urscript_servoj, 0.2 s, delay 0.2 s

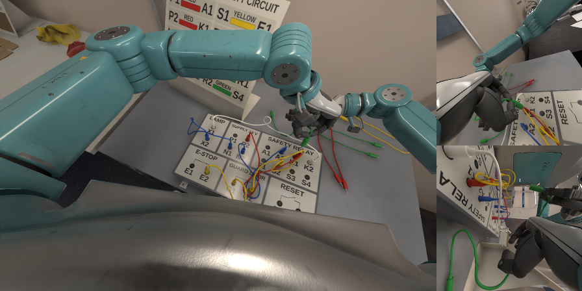R joints 44 56 -45 93 131 -63 -133, 475 -188 959, 51 60 -62, -61 76 23, 9, tips 18 30 106, 18 64 107, 7 43 74. L joints 89 0 -84 97 75 -56 32, 342 -191 1029, -20 -12 -97, -34 94 -4, 0, tips 18 -36 106, 19 -53 108, 6 -45 62. Torso joints 320. Base. Camera 125 9 1354, 44 6 -90, 14 -99 0
servoj([0.7660, 0.9805, -0.7887, 1.6298, 2.2816, -1.1024, -2.3282]) # right
rq_move(231) # right
set_thumb([0.018, 0.030, 0.106]) # right
set_index([0.018, 0.064, 0.107]) # right
set_middle([0.007, 0.043, 0.074]) # right
servoj([1.5477, 0.0023, -1.4638, 1.6909, 1.3156, -0.9821, 0.5532]) # left
rq_move(255) # left
set_thumb([0.018, -0.036, 0.106]) # left
set_index([0.019, -0.053, 0.108]) # left
set_middle([0.006, -0.045, 0.062]) # left
set_torso([0.320])
set_base([0.000, 0.000, 0.0000])

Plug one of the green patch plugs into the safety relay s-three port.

servoj([0.8956, 0.9064, -0.9166, 1.5721, 2.0499, -0.9873, -2.0430]) # right
rq_move(232) # right
set_index([0.017, 0.064, 0.107]) # right
servoj([1.4636, -0.1550, -1.6430, 1.7505, 0.8832, -1.0719, 0.7677]) # left
set_thumb([0.018, -0.046, 0.101]) # left
set_index([0.021, -0.043, 0.102]) # left
